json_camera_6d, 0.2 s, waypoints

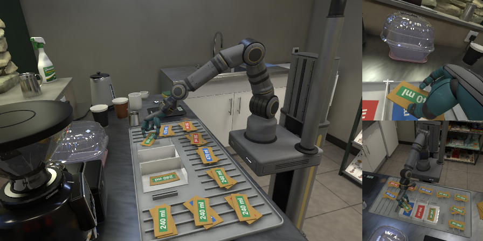R -127 64 919, -9 99 -5, -94 -7 34, 22, tips 13 16 104, 13 63 105, 5 38 53. Base. Camera 509, -3 -92 -40
{"arm": {"position": [-0.127, 0.064, 0.919], "rotation": [-0.334, -0.076, -0.940, -0.938, -0.073, 0.339], "gripper": 0.022, "thumb": [0.013, 0.016, 0.104], "index": [0.013, 0.063, 0.105], "middle": [0.005, 0.038, 0.053]}, "base": [0.000, 0.000, 0.000]}

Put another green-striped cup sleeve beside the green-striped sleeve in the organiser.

{"arm": {"position": [-0.113, 0.079, 0.883], "rotation": [-0.494, -0.091, -0.865, -0.851, -0.151, 0.502], "gripper": 0.007, "thumb": [0.013, 0.025, 0.103], "index": [0.014, 0.054, 0.103], "middle": [0.005, 0.038, 0.052]}, "base": [0.000, 0.000, 0.000]}
